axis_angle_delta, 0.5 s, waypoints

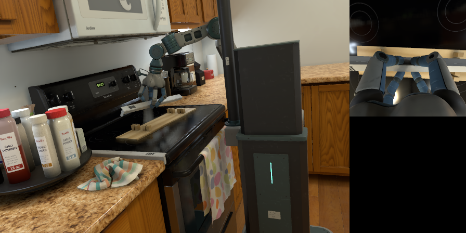R -43 579 1033, -1 30 -95, 62 -74 -25, 32, tips 0 -25 155, 23 0 154, 0 25 156, -24 0 155. Base. Camera -1229 -151 1297, 86 44 -24, 42 -90 -14

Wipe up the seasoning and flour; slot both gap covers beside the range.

position: 5.1 -1.3 -0.1; rotation: -0.33 -0.18 0.92 15.1; gripper: 1.7; thumb: 0.0 0.8 -0.3; index: -1.0 0.1 -0.4; middle: -0.1 -1.9 -0.9; ring: 1.2 0.1 -0.5
base: 0.0 0.0 0.0
